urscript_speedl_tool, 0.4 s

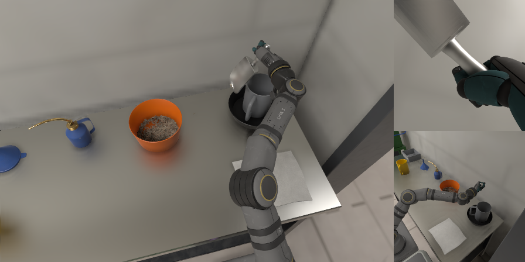R 230 621 727, 31 24 92, -84 -39 38, 0, tips 34 70 71, 16 34 53, 3 38 58. Camera 963, 0 84 54, 100 0 0

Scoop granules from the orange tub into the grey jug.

speedl(in_tool([0.164, 0.147, -0.068, -0.32, 0.29, 0.02]), a=5)
rq_move(255)
set_thumb([0.000, 0.000, 0.000])
set_index([0.000, 0.000, 0.000])
set_middle([0.000, 0.000, 0.000])
